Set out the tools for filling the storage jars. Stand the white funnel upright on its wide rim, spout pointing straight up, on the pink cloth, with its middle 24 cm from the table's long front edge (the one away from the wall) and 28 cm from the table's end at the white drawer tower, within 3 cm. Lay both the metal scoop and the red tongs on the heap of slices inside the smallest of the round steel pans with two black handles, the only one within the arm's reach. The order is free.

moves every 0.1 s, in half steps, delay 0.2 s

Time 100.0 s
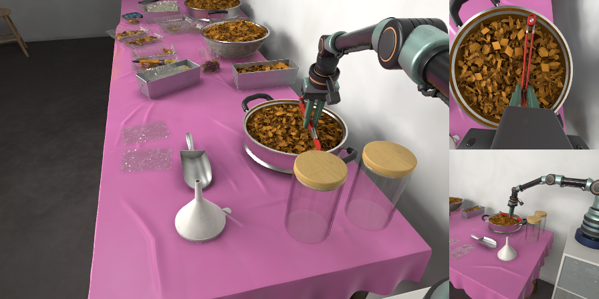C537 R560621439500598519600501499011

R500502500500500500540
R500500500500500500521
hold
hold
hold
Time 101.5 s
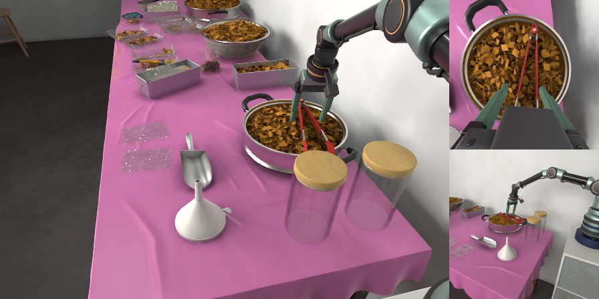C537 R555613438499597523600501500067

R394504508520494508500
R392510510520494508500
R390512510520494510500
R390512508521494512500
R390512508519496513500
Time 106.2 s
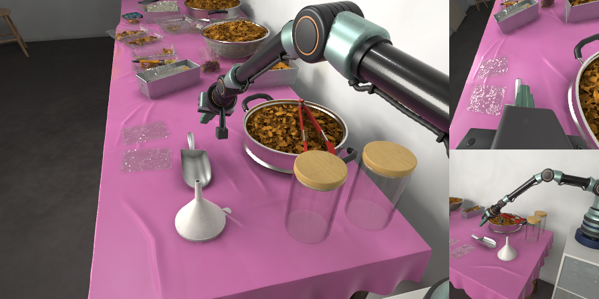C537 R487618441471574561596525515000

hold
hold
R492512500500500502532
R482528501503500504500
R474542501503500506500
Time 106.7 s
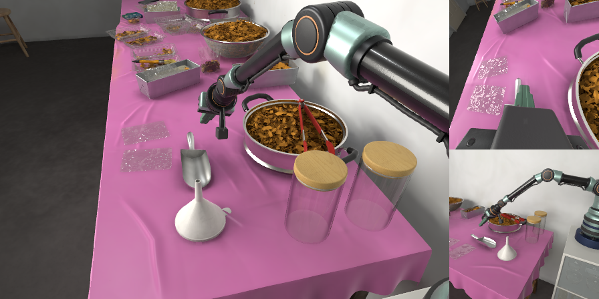C537 R487618441471573561596525515000

R471550499503500506500
R473554497503500506500
R475554497503498504500
R481548495
R485540497500498500500
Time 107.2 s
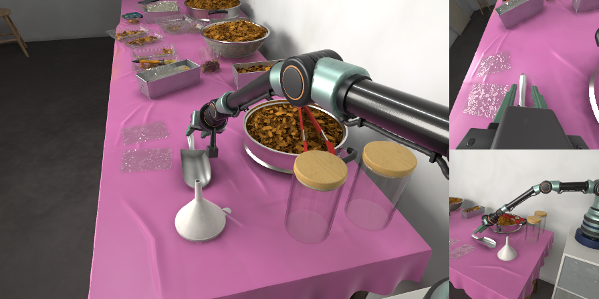C537 R480631441467570563594529516032

R490530500
R493520497
R497512494
R500506492
hold
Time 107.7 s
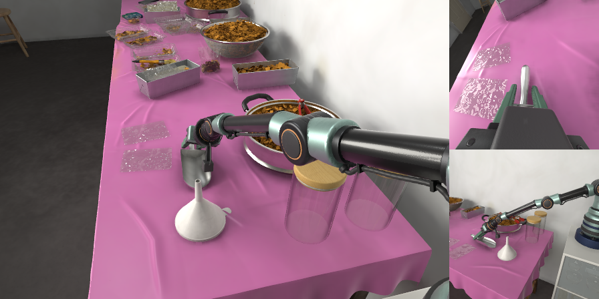C537 R477639440466570563594529518032

hold
R500500498500500500500
R500500498500500500468
hold
hold
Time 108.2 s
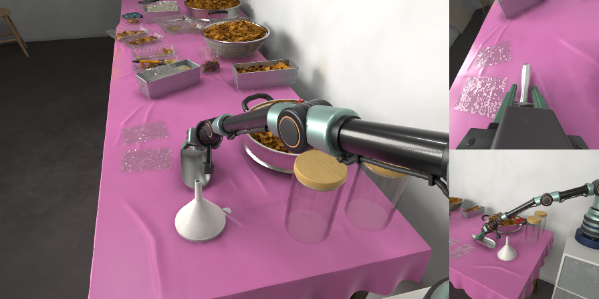C537 R477640439466570563594529518032

hold
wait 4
R502490500
R502478500
R502462502
R502454502
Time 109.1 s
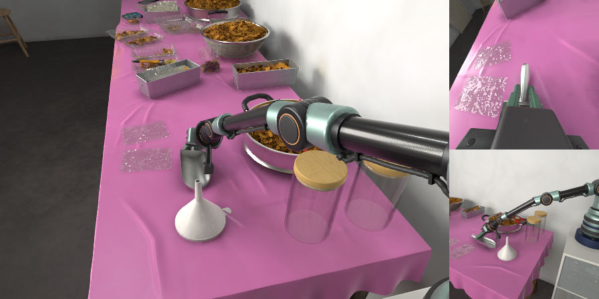C537 R477640439466570562594529518017

R502452502
R502460500
R502478500
hold
hold
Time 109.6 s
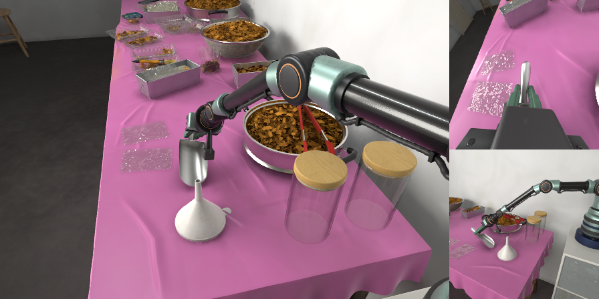C537 R478628439466570563594529518017

hold
R500488500
R502476500
R502462502
R504452501500502500500
R515440505
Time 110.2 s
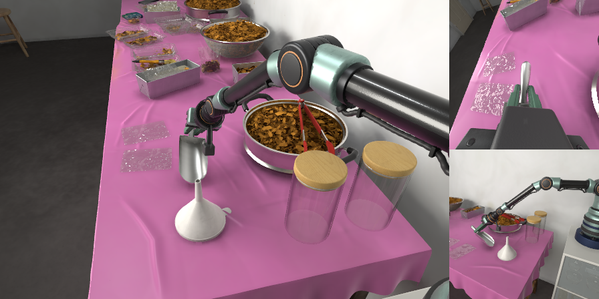C537 R478625439466570563594529518017

R528436509498504500500
R541440515498508498500
R557448520498510498500
R567460522498510498500
R571470523498512498500
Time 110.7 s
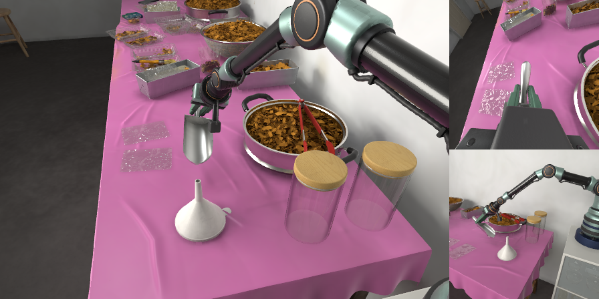C537 R484610441469571564595529514017

R578478526498512498500
R580486526498512498500
R580492526498514498500
R582494527498514498500
R580492528498514498500
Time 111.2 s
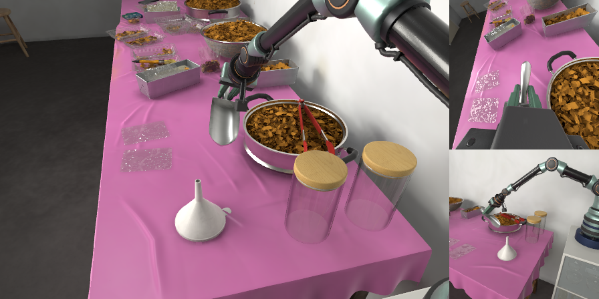C537 R504602448477572565596528503017

R582494525498514498500
R582498525496512499500
R580502526496512499500
R578510524493512497500
R573518523491512498500
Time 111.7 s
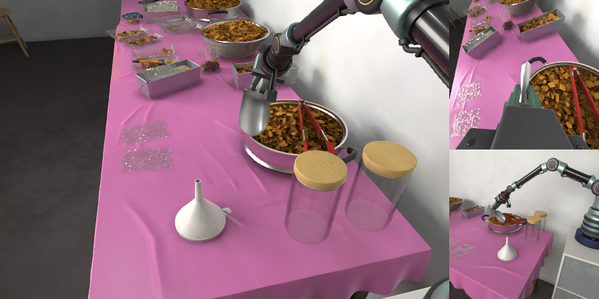C537 R526600455486574565596527490017

R561526519489508498500
R545532514489506498500
R528532507491502498500
R513526504493500497500
R504514501496500499500
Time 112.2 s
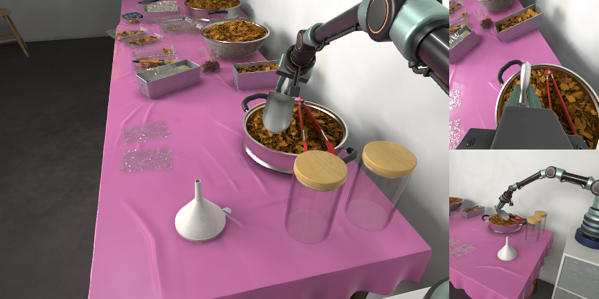C537 R543606460493580560595523480017

hold
R500500500
hold
hold
hold
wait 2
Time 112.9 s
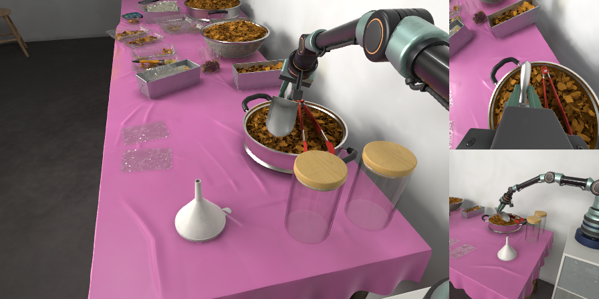C537 R545610460494582557595521479017

R498508498
R498514498498500500500
R498516498
R498516498
R498518498498500500500
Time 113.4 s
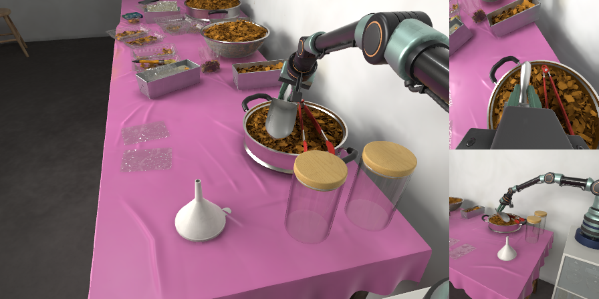C537 R545612460494582557595521479017

R498516500
R498516498
R498516498
R498514500
R500512500
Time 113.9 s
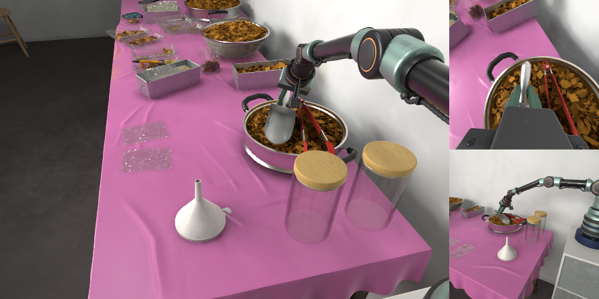C537 R545616460494583556595521478017

R500510500
R500508500500500500522
R500506500
hold
hold
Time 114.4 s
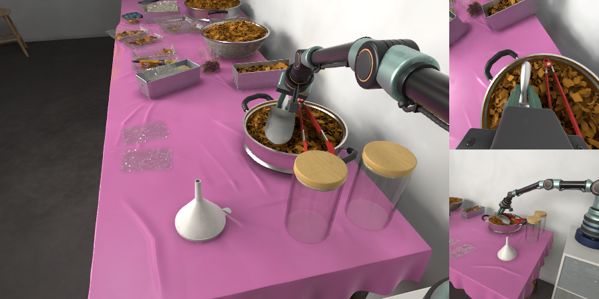C537 R544619460494583556595521478019

hold
hold
hold
hold
hold
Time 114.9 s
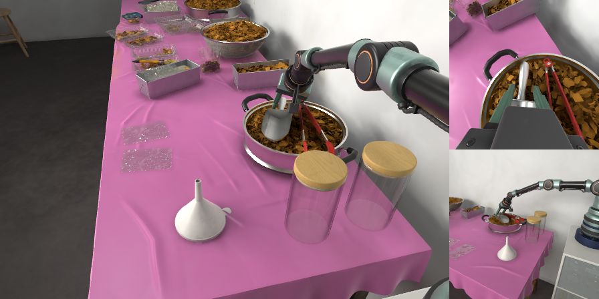C537 R544619460494583556595521478039

hold
hold
hold
hold
R501484496
R500466488498500500500
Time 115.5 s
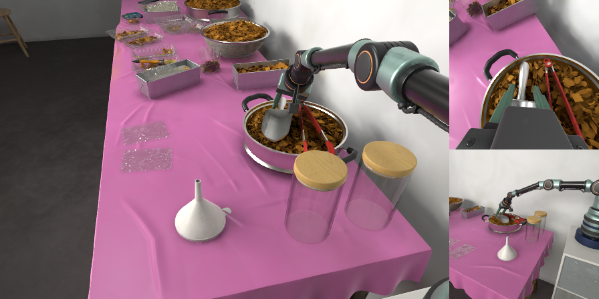C537 R544619460494583556595521478039

R495452472
R492448459496498501500
R483450442492496500517
R467460423487492498500
R452472409485488497500
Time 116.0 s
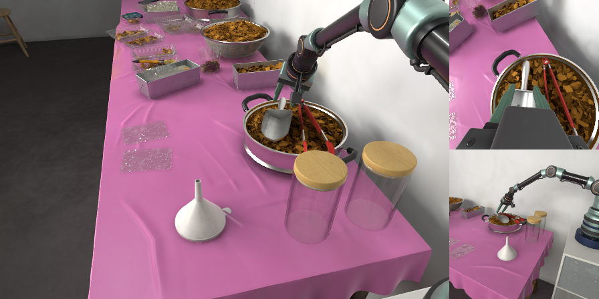C537 R544610454494584555595521478039

R444484405483486495500
R438494406481484495500
R436500408480482493500
R434502411479482494500
R433500413479482494500
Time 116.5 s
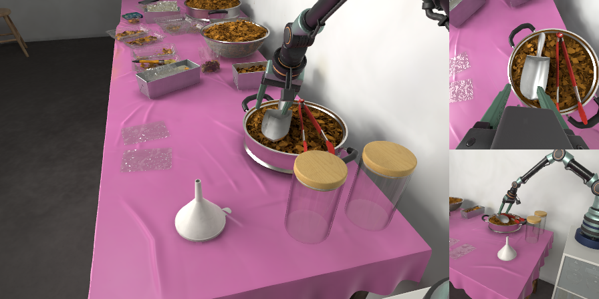C537 R531603431491590542598516487056

R431500415480480493500
R433500415480480493500
R433498415480480492500
R433496415482478491500
R435498414482478491500
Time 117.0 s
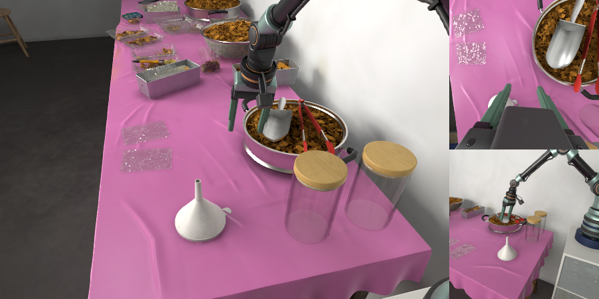C537 R512603406491597522600509504056

R436498416484478491500
R440502418484478491500
R445506423484478489500
R454514439488482490500
R471522463493488495500
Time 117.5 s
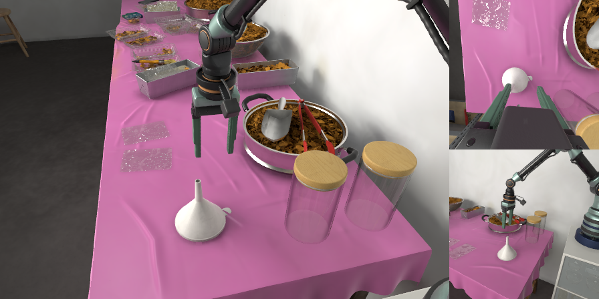C537 R496602385496600507598503522056

R486522482498494498500
hold
hold
hold
hold
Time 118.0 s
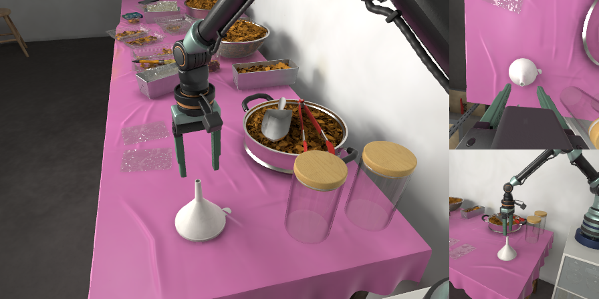C537 R489607376500600500595500531056

R500520500
R498542498
R496556499
R496556499
R498544498500500500500
R498528498500500500460
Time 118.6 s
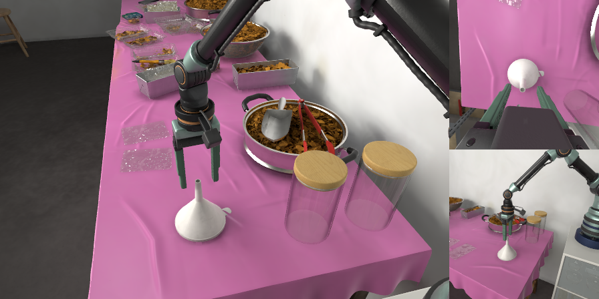C537 R488614376500600500595500531056

R498514500500500500460
R500506500500500500460
R500502500500500500460
R502500500500500500483
hold
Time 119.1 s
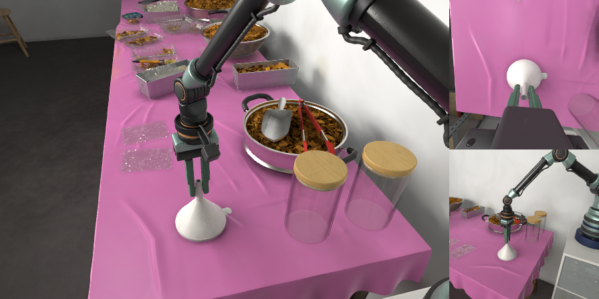C537 R488622375500600500595500531017

R500500500
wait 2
R500480502
R498462511
R492458542
R483466574
R482484587
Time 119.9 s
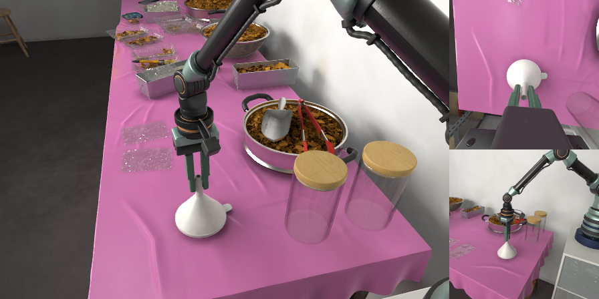C537 R488617376500600500595500531016

R483504583
R487524561
R491536540
R495534519
R497526507
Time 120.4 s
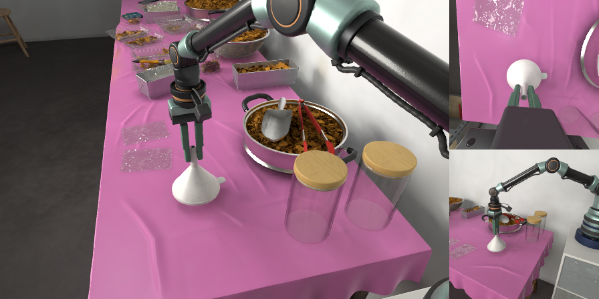C537 R484615396501600499595500531016

R498516502
R500508500
hold
hold
R500500500500500500540
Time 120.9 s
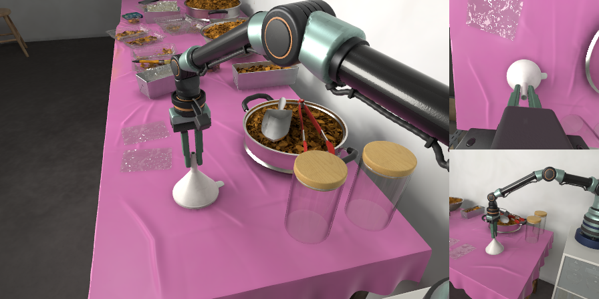C537 R483621399500600500595500531016

hold
hold
hold
hold
hold
R500490500
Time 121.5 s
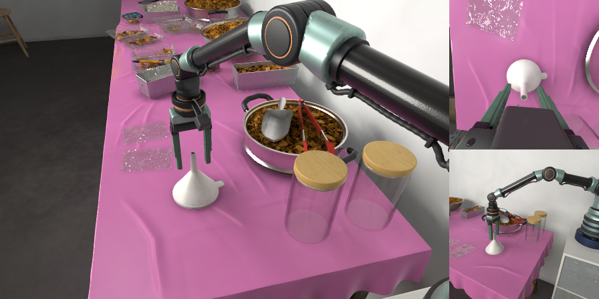C537 R483621399500600500595500531056

R500470500
R500444498
R501420496
R506414491
R512420486
R513436483
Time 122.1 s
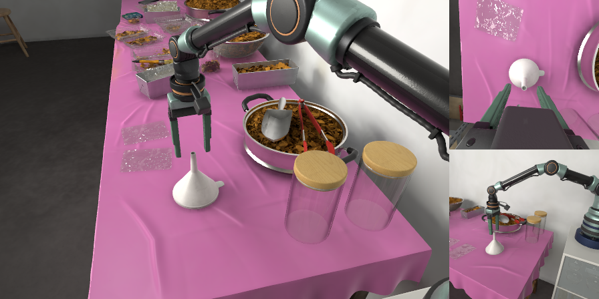C537 R483610398500600500595500531056

R511454484
R508472488
hold
hold
hold
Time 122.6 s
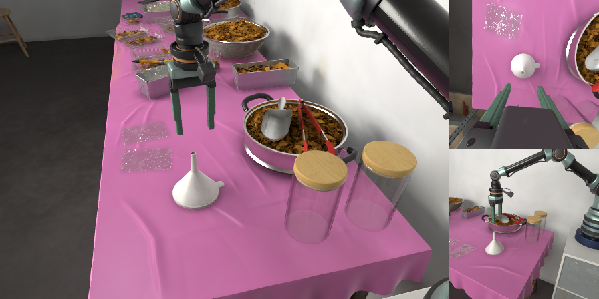C537 R486594394500600500595500531056

R500500500
hold
hold
hold
hold
